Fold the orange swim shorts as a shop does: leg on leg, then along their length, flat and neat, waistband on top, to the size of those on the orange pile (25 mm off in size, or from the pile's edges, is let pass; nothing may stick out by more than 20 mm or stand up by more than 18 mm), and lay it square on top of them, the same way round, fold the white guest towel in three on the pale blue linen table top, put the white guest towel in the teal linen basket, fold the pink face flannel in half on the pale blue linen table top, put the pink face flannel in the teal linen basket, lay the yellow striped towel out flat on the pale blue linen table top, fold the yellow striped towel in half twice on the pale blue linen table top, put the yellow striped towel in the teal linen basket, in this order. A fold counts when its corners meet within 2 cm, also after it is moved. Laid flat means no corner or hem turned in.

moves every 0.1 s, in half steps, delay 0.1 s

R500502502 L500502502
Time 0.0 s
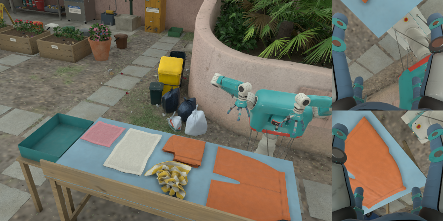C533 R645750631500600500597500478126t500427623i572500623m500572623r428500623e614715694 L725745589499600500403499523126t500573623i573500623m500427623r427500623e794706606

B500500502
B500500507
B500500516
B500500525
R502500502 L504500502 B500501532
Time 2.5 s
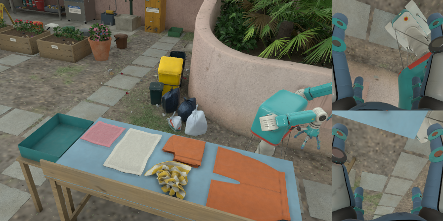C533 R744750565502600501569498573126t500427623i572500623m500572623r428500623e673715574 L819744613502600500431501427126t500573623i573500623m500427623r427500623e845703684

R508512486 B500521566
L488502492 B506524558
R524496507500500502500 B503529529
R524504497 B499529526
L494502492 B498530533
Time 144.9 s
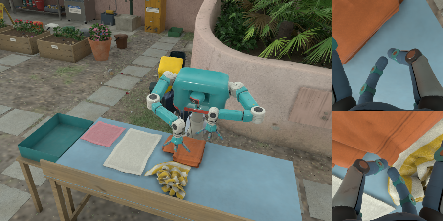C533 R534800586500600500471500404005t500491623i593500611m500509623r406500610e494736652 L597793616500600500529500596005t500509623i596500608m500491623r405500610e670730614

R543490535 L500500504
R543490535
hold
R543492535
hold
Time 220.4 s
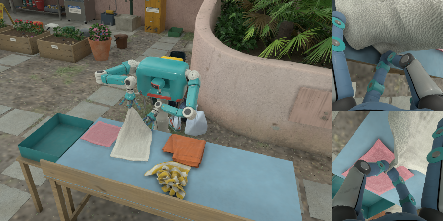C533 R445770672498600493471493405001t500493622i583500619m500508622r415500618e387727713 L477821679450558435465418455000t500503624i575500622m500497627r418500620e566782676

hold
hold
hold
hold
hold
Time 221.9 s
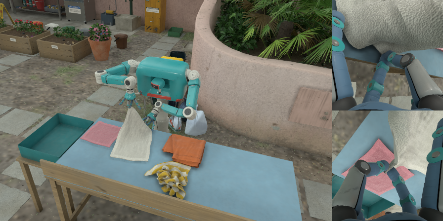C533 R445770672498600493471493405001t500493622i583500619m500508622r415500618e387727713 L477821679450558435465418455000t500504623i578500621m500497626r416500618e566782677

L511504516t500516501i511500492
L511504516t500509500i508500494
L508506514i505500496m500490500
L508506514m500496500
L511504516r499500499
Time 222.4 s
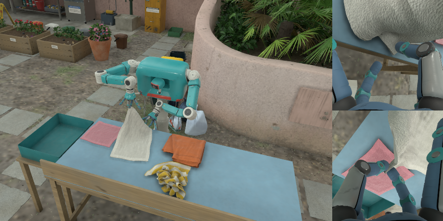C533 R445770672498600493471493405001t500493622i583500619m500508622r415500618e387727713 L479822683450558435465418455034t500524623i595500609m500477623r405500609e567784678

L511504516
L509504516
L509504516
L508502514
L506502510
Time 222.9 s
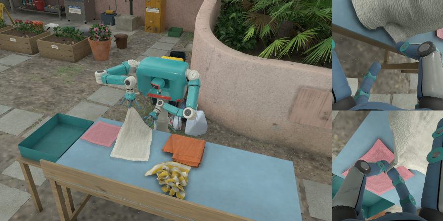C533 R445770672498600493471493405001t500493622i583500619m500508622r415500618e387727713 L481823687450558435465418454035t500524623i596500609m500475623r404500608e567786679

L504502506
hold
hold
R504506504
R504510506
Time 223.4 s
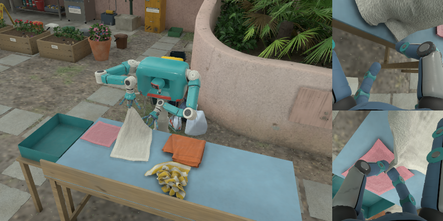C533 R445770672498600493471493405001t500493622i583500619m500508622r415500618e387727713 L482823688450558435465418454035t500524623i596500608m500475623r404500608e567786680

R504516508
R504518508
R504520508
R504520508
R504520508
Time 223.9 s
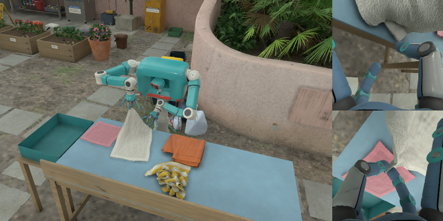C533 R445774673498600493471493405001t500493622i583500619m500508622r415500618e387730714 L482823688450558436465418454035t500524623i596500609m500475623r404500608e567786680

R504520508
R504520508
R504520508
R504520508
R504520508
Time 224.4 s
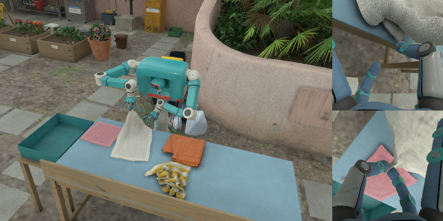C533 R445779675498600493471493405001t500493622i583500619m500508622r415500618e386733715 L482823688450558436465418454035t500524623i596500609m500475623r404500608e567786680

R504518508
R504514506
hold
hold
hold
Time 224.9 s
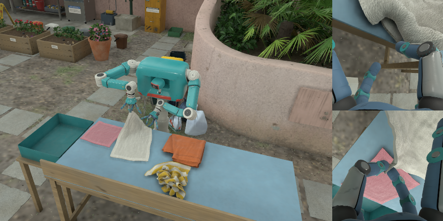C533 R446783677498600493471493405001t500493622i583500619m500508622r415500618e386735715 L482823688450558435465418454035t500524623i596500609m500475623r404500608e567786680

hold
hold
R502496500 L500500502502498500500t500496500m500504500
R500492498 L500498502504494498500t500494498i499500501m500509497r501500501
R500488496 L498494502508488496500t500498500i501500500m500503500r501500500
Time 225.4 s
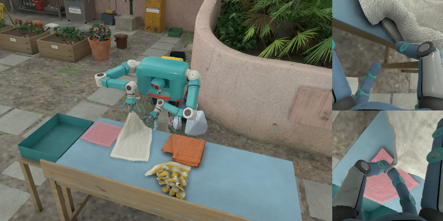C533 R446783676498600493471493404001t500493622i583500619m500508622r415500618e386735715 L481823688450558436465419454034t500523623i596500608m500476623r404500608e567786680

R498486496 L496494502510486496500t500495498i499500501m500508497r501500501
R498484496 L496494502512484494500t500488495i497500503m500516492r505500504
R500484496 L494494500514482492500t500499499i499500500m500503499r499500500
R500484494 L494494500514480494500t500505503i502500498m500493504
R500484494 L494494500512482494500
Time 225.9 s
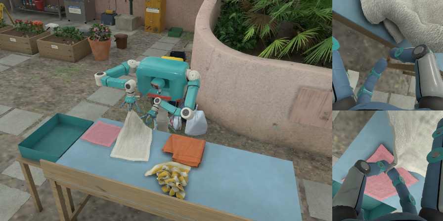C533 R445779675498600493471493405001t500493622i583500619m500508622r415500618e386732715 L480821688462567436468426441009t500513619i594500611m500490618r407500611e562788683

R500486496 L496496500512482494500t500504502m500493503
R500490498 L496496498514482494500r499500499
L496498498514482494500
L496500498512482494500
L496500498510488496500
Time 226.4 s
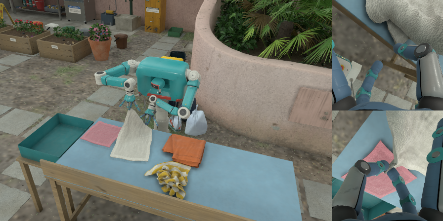C533 R444775673498600493471493405001t500493622i583500619m500508622r415500618e386730715 L479820687478577440475436428028t500521623i596500608m500480623r404500609e555789687

L494500496508496498500
L496502492508500498500
L496502490506502498500
L496502488506502498500
L496502488506500498500
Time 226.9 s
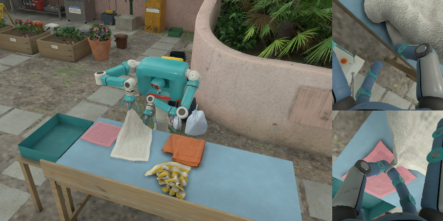C533 R444776673498600493471493405001t500493622i583500619m500508622r415500618e386730715 L477820686483582445476443421028t500521623i597500608m500479623r404500608e553789688

L496504488506500498500
L496504488506500500500
L498504490506500500500
L500504494
hold
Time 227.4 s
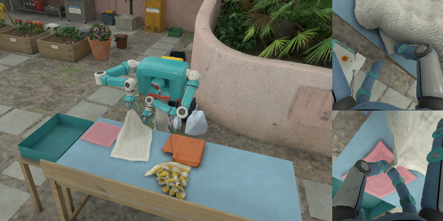C533 R444776673498600493471493405001t500493622i583500619m500508622r415500618e386731715 L475821682485585450475448418028t500521623i597500608m500479623r404500608e552788687

L502502500
hold
hold
hold
L502504500
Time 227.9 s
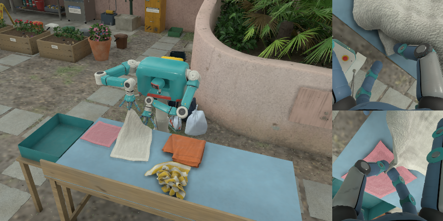C533 R444776673498600493471493405001t500493622i583500619m500508622r415500618e386731715 L475821682485586451475448418028t500521623i597500608m500479623r404500608e552788687

L502506498
L502510496
L502512496
L502512498
L502510500
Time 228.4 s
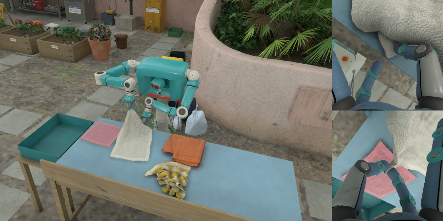C533 R444776673498600493471493405001t500493622i583500619m500508622r415500618e386731715 L475823681485586451475448418028t500521623i597500608m500479623r404500608e553788687

L502510502
L502512502
L502512502
L502508502
hold
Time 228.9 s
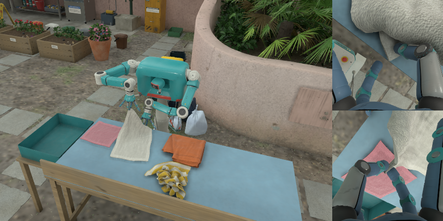C533 R444775674498600493471493405001t500493622i583500619m500508622r415500618e386730715 L475825681485585450475448418028t500521623i597500608m500479623r404500608e553789687

R502500500 L502506500
Lt500499500
hold
hold
hold
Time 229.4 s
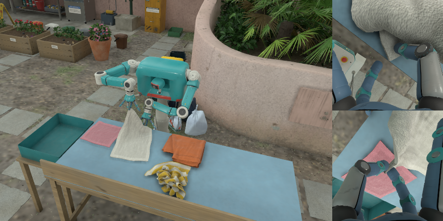C533 R444775673498600493471493405001t500493622i583500619m500508622r415500618e386730715 L475825681484585450475448418028t500521623i597500608m500479623r404500608e553789688

Lt500498501
hold
L504506502500500500500t500498500
L504508502496500500500
L504510504494500502500
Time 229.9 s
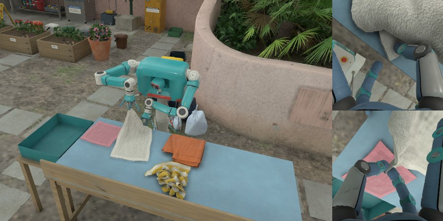C533 R444775673498600493471493405001t500493622i583500619m500508622r415500618e386730715 L475825681484585450476447419028t500521624i597500608m500479623r404500608e553789688

L506510506492500502500
L506510506490500502500
L506508506490500502500
L506508508490500502500t500495498
L506508508490500502500
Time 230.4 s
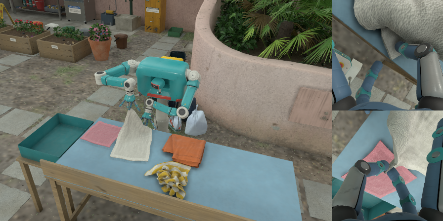C533 R444775673498600493471493405001t500493622i583500619m500508622r415500618e386730715 L475826682482580443477440424031t500523624i597500608m500479623r404500608e553789688

L506508508490500502500t500494498
L506508506490498502500
L506508506490500502500t500493498e494506510
L506508508490500504500
L506508508490500504500
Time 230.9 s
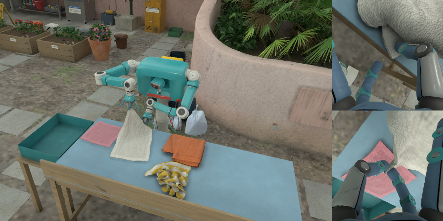C533 R444775673498600493471493405001t500493622i583500619m500508622r415500618e386730715 L476826683480573435479432430030t500522624i597500608m500479623r404500608e553790689

L506508506490500502500t500493497
L506508506492500500500t500493497
L504508506496500500500
L504508504t500493497
L504506504500500500500
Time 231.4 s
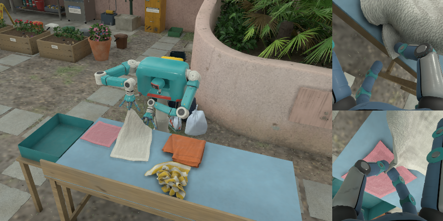C533 R444775673498600493471493405001t500493622i583500619m500508622r415500618e386730715 L476827684478567429480426436029t500522623i597500608m500479623r404500608e554791691

Lt500492497
L504506502
Lt500492497
L504500500
L502494500
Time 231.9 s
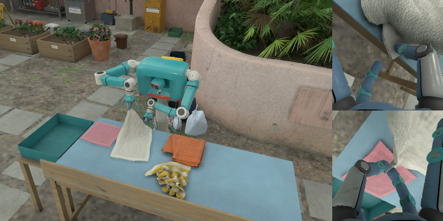C533 R444775673498600493471493405001t500493622i583500619m500508622r415500618e386730715 L476827684478566428481425437029t500522623i597500608m500479623r404500608e554791691

L502494498
L502496498
L502498496t500498500
L500500494t500500501
L500502492t500502501
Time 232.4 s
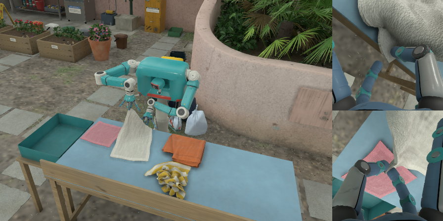C533 R444775673498600493471493405001t500493622i583500619m500508622r415500618e386730715 L476825683478567429480426436022t500515621i597500608m500479623r404500608e554791690

L500504492t500503501
L502506496t500503501
L502508498t500503501
L502510500t500503501
L502512502t500503501
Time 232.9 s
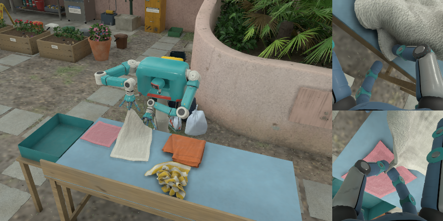C533 R444775673498600493471493405001t500493622i583500619m500508622r415500618e386730715 L475826681479567429480426436025t500518622i597500608m500479623r404500608e554790689

hold
L504508504
L504506506500500500500
L504506506498500502500t500498500
L504506508t500496499
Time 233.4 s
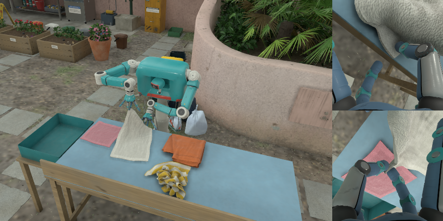C533 R444775673498600493471493405001t500493622i583500619m500508622r415500618e386730715 L476827682478566428481425437031t500524624i597500608m500479623r404500608e554791690

L506506508498500500500
L506506508t500494498
L504504508498500500500t500493498
L504504510t500492497
Lt500492497
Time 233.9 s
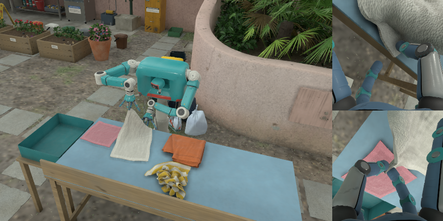C533 R444775673498600493471493405001t500493622i583500619m500508622r415500618e386730715 L476827683478564427481423438032t500525624i597500608m500479623r404500608e554791691

Lt500492497
Lt500492497
Lt500491497
hold
Lt500496498m500505500
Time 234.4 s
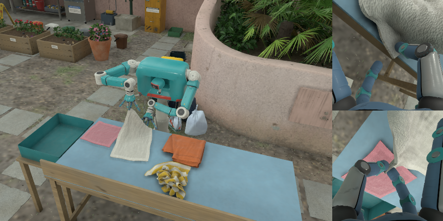C533 R444775673498600493471493405001t500493622i583500619m500508622r415500618e386730715 L476827684478564426482423439030t500523624i597500608m500479623r404500608e554791691

L504504504500500500500t500498499
L502502502t500499500m500506500
L502500500m500506500
L502498500498500500500m500506500
L502498500m500506499
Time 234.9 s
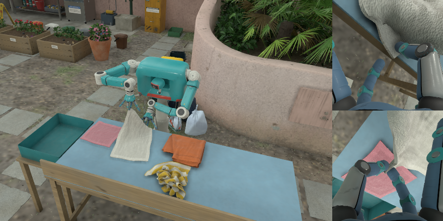C533 R444775673498600493471493405001t500493622i583500619m500508622r415500618e386730715 L476827684478564426482423439024t500523624i597500608m500485624r404500608e553791691

L502496498498500502500m500506499
L502496498m500506500
L500496500m500505500
L500496500498500500500m500505500
L502496500m500507502
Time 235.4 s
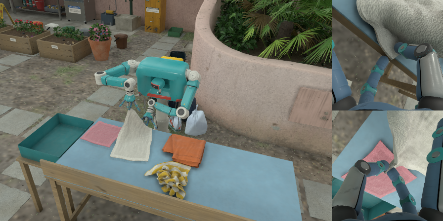C533 R444775673498600493471493405001t500493622i583500619m500508622r415500618e386730715 L476825683477563425482422440015t500522624i597500608m500493624r404500608e553791690

Lm500506501
Lt500496498i499500500m500508497
Lt500491497i497500502m500512492r503500502
Li497500503r504500503
Li499500501r504500503
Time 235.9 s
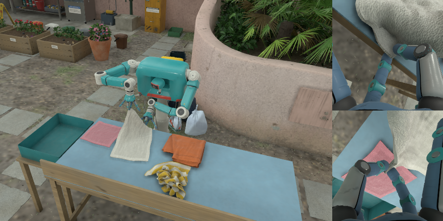C533 R444775673498600493471493405001t500493622i583500619m500508622r415500618e386730715 L476825683477562425482422440003t500518622i595500609m500501625r405500609e553791690

Li497500502m500508495
Li496500503m500509496
Lr501500501
Lr501500501
L502500500r502500502
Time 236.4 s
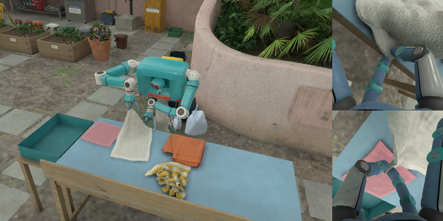C533 R444775673498600493471493405001t500493622i583500619m500508622r415500618e386730715 L476825683477562425482422441001t500515622i591500612m500500625r408500612e553791690

L502496500
L502494502
L504490504
L504488504t500496498m500509495
L504486504t500495498i499500501m500511494
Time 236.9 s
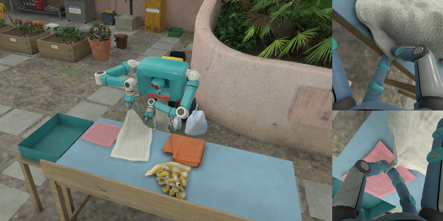C533 R444775673498600493471493405001t500493622i583500619m500508622r415500618e386730715 L476823684477562425482422441001t500515622i590500613m500501624r410500614e553790690

L504482502i498500502m500512493r501500501
L506478502502500500500t500494497i497500502m500513492r502500501
L510476498510500500500t500493496m500515491
L512474492516502497500t500492496m500516490r502500501
L516470488518502495500t500491496i498500501m500517490r502500501
